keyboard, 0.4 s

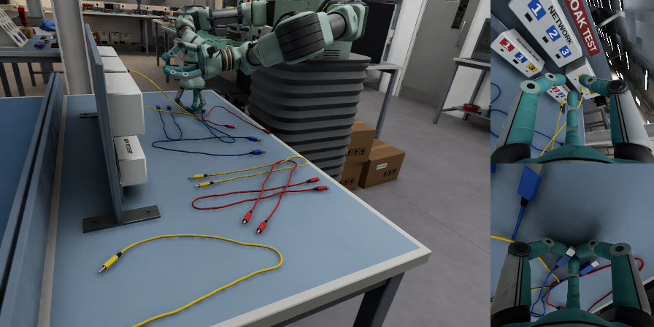R -175 379 1158, 0 100 0, 91 0 41, 12, tips 0 -17 132, 11 7 132, -8 8 130. L -204 168 897, -95 11 -29, -10 -99 -3, 25, tips 0 21 146, 18 -10 147, -18 -10 147. Base. Camera 384, 4 46 89, 100 -8 0

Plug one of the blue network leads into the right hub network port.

R> a3 r76 s3 q1 x12 middle -1 0 1
